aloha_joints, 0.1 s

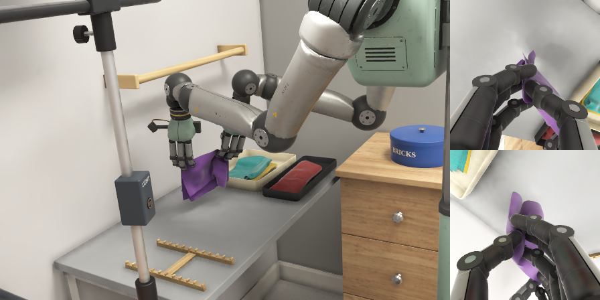R joints 15 -2 -18 99 -39 -94 -84, 571 -57 925, 37 3 -93, -73 63 -27, 1, tips 0 -12 143, 23 -7 143, 0 6 147, -23 -4 144. L joints 31 -11 -9 74 -12 -99 139, 642 52 926, 12 -8 -99, 40 -91 12, 0, tips 0 8 144, 23 4 143, 0 -9 148, -23 6 143. Torso joints 847. Base. Camera -246 1092 1393, 55 -78 -31, -83 -55 -9
[0.538, -0.194, -0.158, 1.295, -0.212, -1.721, 2.429, 0.00, 0.000, 0.008, 0.144, 0.023, 0.004, 0.143, 0.000, -0.009, 0.148, -0.023, 0.006, 0.143, 0.264, -0.033, -0.313, 1.728, -0.684, -1.637, -1.465, 0.00, 0.000, -0.012, 0.143, 0.023, -0.007, 0.143, 0.000, 0.006, 0.147, -0.023, -0.004, 0.144, 0.847, 0.000, 0.000, 0.000]

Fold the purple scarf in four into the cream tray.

[0.510, -0.169, -0.189, 1.355, -0.164, -1.701, 2.495, 0.00, 0.000, -0.004, 0.138, 0.023, 0.004, 0.143, 0.000, 0.004, 0.143, -0.023, 0.007, 0.143, 0.310, -0.033, -0.296, 1.683, -0.738, -1.608, -1.546, 0.00, 0.000, -0.002, 0.138, 0.023, -0.007, 0.142, 0.000, -0.003, 0.143, -0.023, -0.008, 0.143, 0.847, 0.000, 0.000, 0.000]
